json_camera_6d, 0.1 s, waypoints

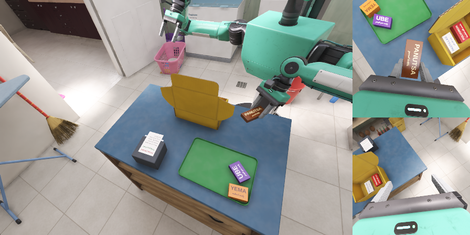R -50 -449 894, -37 83 41, -62 -55 56, 110. L 350 -26 690, -29 72 63, -36 -69 63, 44. Base. Camera 1508, -12 -63 -77
{"right": {"position": [-0.050, -0.449, 0.894], "rotation": [-0.690, 0.046, -0.722, -0.619, -0.554, 0.557], "gripper": 0.110}, "left": {"position": [0.350, -0.026, 0.690], "rotation": [-0.888, 0.045, -0.458, -0.359, -0.689, 0.629], "gripper": 0.044}, "base": [0.000, 0.000, 0.000]}

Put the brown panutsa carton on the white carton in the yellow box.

{"right": {"position": [-0.050, -0.449, 0.894], "rotation": [-0.690, 0.043, -0.723, -0.620, -0.551, 0.559], "gripper": 0.110}, "left": {"position": [0.353, -0.047, 0.709], "rotation": [-0.863, 0.098, -0.495, -0.428, -0.661, 0.616], "gripper": 0.041}, "base": [0.000, 0.000, 0.000]}
